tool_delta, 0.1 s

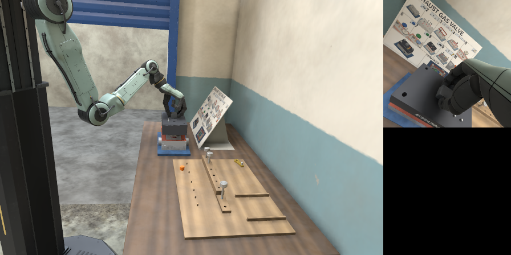R -66 373 1292, 2 100 0, 99 -2 13, 26, tips 20 32 149, 31 77 150, 8 77 150, -13 51 68. Base. Camera 1343, 2 32 95, 100 -7 0

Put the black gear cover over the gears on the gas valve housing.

R500499516500500500485t503526492i498486495m499488496r500499500 B500500500
